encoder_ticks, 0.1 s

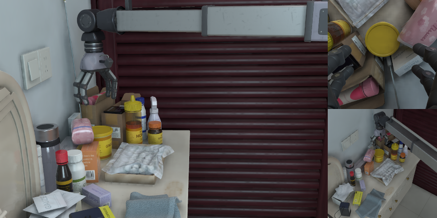R joints 63 241 247 0 -90 -67, 482 -866 769, 0 0 -100, 100 7 0, 89, tips 18 -53 147, 18 52 147, -18 55 146, -18 -56 147. Torso joints 685. Camera 1114 213 1069, -62 -73 -27, -76 65 -2
2770,241,247,2049,1024,1282,89,18,-53,147,18,52,147,-18,55,146,-18,-56,147,685

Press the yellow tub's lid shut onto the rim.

done
